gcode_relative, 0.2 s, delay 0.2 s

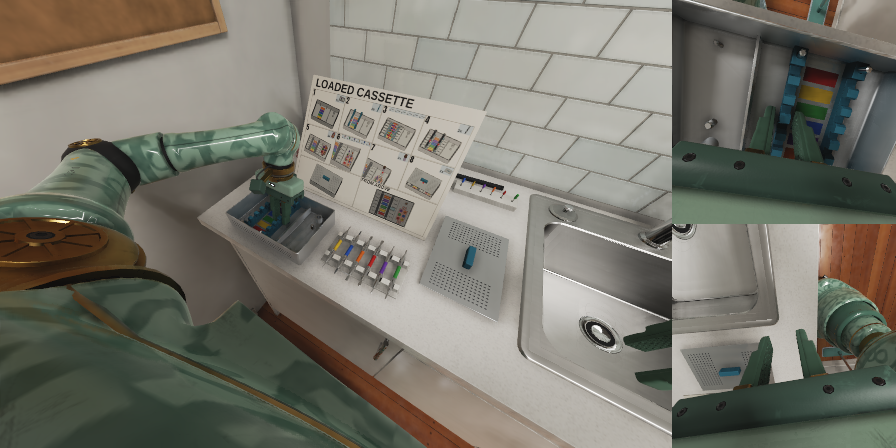R 363 -230 169, 0 0 -100, -99 -17 0, 30. L 376 380 23, -23 -1 -97, -2 100 0, 22. Base. Head 34 50. Camera 129 43 464, 53 36 -77, 55 -83 0

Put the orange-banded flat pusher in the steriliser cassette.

T2 G91 G1 X6.6 Y-23.1 Z31.1 A0.2 B-2.3 C0.0 S22.0
